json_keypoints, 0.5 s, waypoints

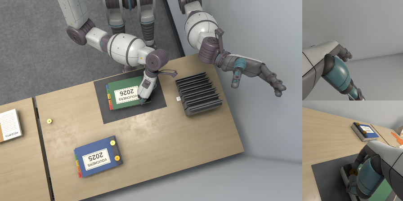R 453 30 47, 3 -1 -100, 74 -67 3, 9, tips 24 36 133, 26 76 135, 9 55 85. L 574 372 524, 81 -17 56, -22 -97 2, 119, tips 21 14 152, 30 -130 154, 6 -130 154. Base. Camera 703 12 1189, -19 3 -98, 13 99 1
{"right": {"points": [449.0, 31.1, 166.7, 442.2, 40.1, 46.4, 463.9, 20.5, 47.2], "thumb": [24.1, 35.8, 133.4], "index": [26.4, 76.0, 135.2], "middle": [8.8, 54.8, 84.5]}, "left": {"points": [476.3, 392.9, 456.9, 558.1, 304.4, 525.5, 589.2, 439.9, 522.3], "thumb": [21.4, 13.5, 151.9], "index": [29.9, -129.6, 153.6], "middle": [5.8, -130.1, 154.5]}, "base": [0.0, 0.0, 0.000]}

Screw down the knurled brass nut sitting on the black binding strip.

{"right": {"points": [450.1, 30.5, 167.2, 439.0, 34.9, 46.7, 469.9, 23.8, 47.9], "thumb": [23.8, 32.6, 133.9], "index": [26.3, 78.0, 135.6], "middle": [8.9, 55.0, 84.0]}, "left": {"points": [476.9, 392.4, 456.7, 558.6, 303.8, 525.2, 589.8, 439.2, 522.2], "thumb": [21.3, 13.5, 151.9]}, "base": [0.0, 0.1, 0.000]}
